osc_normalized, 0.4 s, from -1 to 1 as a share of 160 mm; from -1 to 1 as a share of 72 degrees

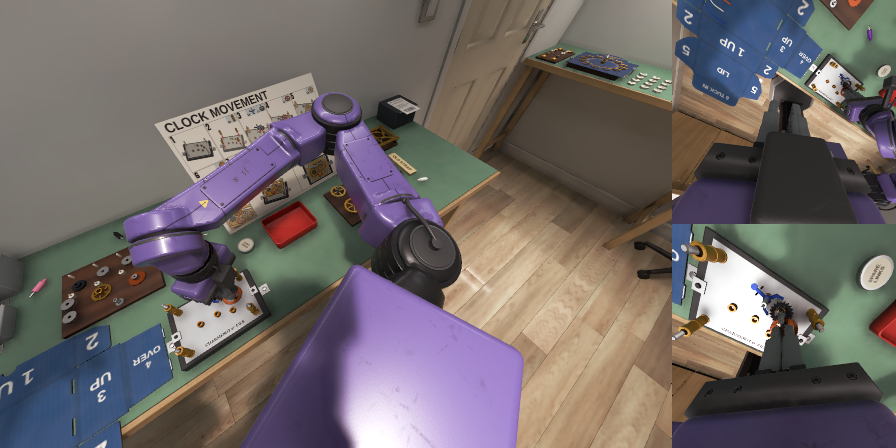R 365 -85 67, 1 0 -100, 32 -95 0, 6. L 405 156 316, 0 1 -100, 0 -100 -1, 18. Base. Head -59 54. Camera 88 -63 529, 30 -50 -81, -86 -52 0

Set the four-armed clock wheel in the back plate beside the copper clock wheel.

[-0.001, -0.001, 0.003, 0.000, 0.000, 0.000, 0.56, 0.000, 0.000, 0.000, 0.000, 0.000, 0.000, 0.61, 0.000, 0.000, 0.000, 0.000, 0.000]
